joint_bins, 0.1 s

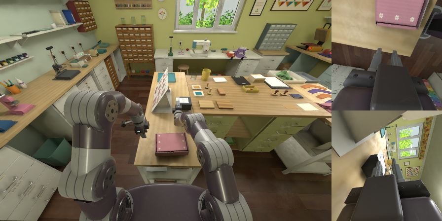R joints -12 56 32 58 17 -51 -100, 745 -101 117, 99 -3 -10, 10 0 99, 30. L joints -6 17 13 112 6 35 -91, 425 137 142, 6 -7 -100, -100 3 -6, 30. Torso joints 741. Base. Camera 24 1 740, 72 0 -70, 0 -100 0

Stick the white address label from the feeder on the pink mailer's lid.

130 147 115 110 129 139 125 80 128 127 128 129 128 128 128 81 128 128 128 128
